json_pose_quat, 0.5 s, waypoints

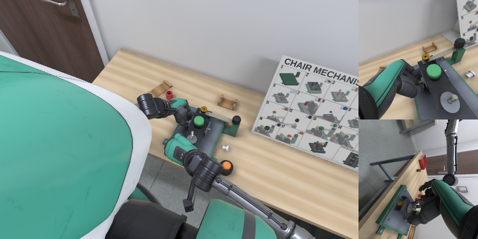R 330 -29 945, 61 1 -79, 0 100 0, 56, tips 15 -1 124, 15 96 125, 6 43 74, -10 40 66, -21 39 60. L 474 21 869, -1 -38 -93, -100 -1 1, 6, tips 16 -33 124, 16 -63 126, 6 -45 62, -10 -43 56, -22 -42 51. Base. Camera 9 -166 1664, 49 23 -84, 41 -91 -1
{"right": {"position": [0.330, -0.029, 0.945], "rotation": [0.324, -0.001, 0.946, 0.003], "gripper": 0.056, "thumb": [0.015, -0.001, 0.124], "index": [0.015, 0.096, 0.125], "middle": [0.006, 0.043, 0.074], "ring": [-0.010, 0.040, 0.066], "little": [-0.021, 0.039, 0.060]}, "left": {"position": [0.474, 0.021, 0.869], "rotation": [0.139, 0.699, -0.689, 0.133], "gripper": 0.006, "thumb": [0.016, -0.033, 0.124], "index": [0.016, -0.063, 0.126], "middle": [0.006, -0.045, 0.062], "ring": [-0.010, -0.043, 0.056], "little": [-0.022, -0.042, 0.051]}, "base": [0.000, 0.000, 0.000]}

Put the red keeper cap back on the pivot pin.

{"right": {"position": [0.331, -0.029, 0.945], "middle": [0.007, 0.043, 0.073], "ring": [-0.010, 0.040, 0.065], "little": [-0.022, 0.040, 0.059]}, "left": {"gripper": 0.019, "thumb": [0.016, -0.024, 0.124], "index": [0.015, -0.070, 0.125], "middle": [0.006, -0.044, 0.071], "ring": [-0.010, -0.041, 0.064], "little": [-0.021, -0.039, 0.057]}}
